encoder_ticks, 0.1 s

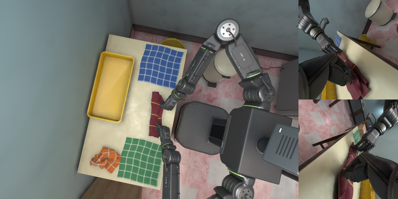R joints 103 50 -121 128 55 -27 -5, 447 -75 30, 48 2 -88, -3 100 0, 0, tips 11 38 103, 19 41 105, 2 37 105, -11 38 102, -23 40 92. L joints 99 52 -117 131 51 -32 -1, 435 76 30, 49 0 -87, 0 100 0, 0, tips 12 -30 104, 18 -39 104, 2 -37 105, -11 -38 102, -23 -73 92. Torso joints 587. Base. Camera 517 -6 995, 2 -7 -100, -97 -26 0
3222,2619,670,3501,2679,1746,1995,0,11,38,103,19,41,105,2,37,105,-11,38,102,-23,40,92,3177,2644,719,3540,2627,1687,2036,0,12,-30,104,18,-39,104,2,-37,105,-11,-38,102,-23,-73,92,587,0,0,2048

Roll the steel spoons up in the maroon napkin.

3309,2557,670,3360,3164,1727,1668,0,17,65,89,15,23,96,4,31,100,-11,39,102,-23,40,92,3290,2577,699,3390,3094,1703,1739,1,16,-59,90,15,-23,97,5,-29,101,-11,-38,102,-23,-72,92,586,0,0,2048
